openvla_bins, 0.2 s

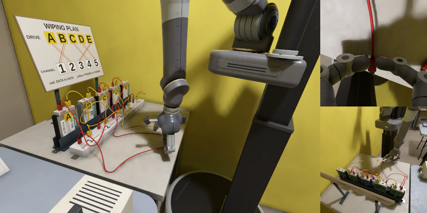R 25 172 683, -9 88 47, -17 -48 86, 8, tips 0 -18 158, 30 120 161, 0 13 159, -30 120 161. Base. Camera 454, 8 -92 -39

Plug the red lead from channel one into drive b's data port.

129 113 123 125 128 128 0 128 128 128 128 123 132 128 127 128 128 123 132 128 128 128
